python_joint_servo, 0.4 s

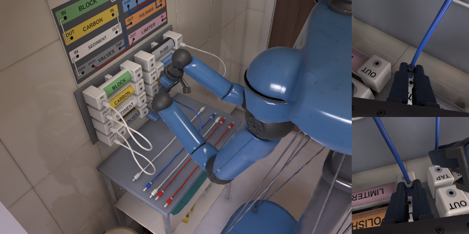R joints -20 26 99 -4 -100 19, 619 -36 986, 42 8 -90, 0 100 9, 13. L joints -15 15 99 11 -78 22, 616 34 921, 52 -32 -80, 0 93 -37, 13. Torso joints 683. Base. Camera -59 728 1831, 45 -56 -70, -81 -59 -5
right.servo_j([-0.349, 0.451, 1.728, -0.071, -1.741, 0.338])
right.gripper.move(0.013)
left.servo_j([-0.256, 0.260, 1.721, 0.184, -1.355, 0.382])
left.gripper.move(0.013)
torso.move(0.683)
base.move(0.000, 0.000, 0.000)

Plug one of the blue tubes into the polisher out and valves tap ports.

right.servo_j([-0.320, 0.472, 1.685, -0.061, -1.707, 0.314])
right.gripper.move(0.000)
left.servo_j([-0.225, 0.288, 1.666, 0.207, -1.326, 0.349])
left.gripper.move(0.000)
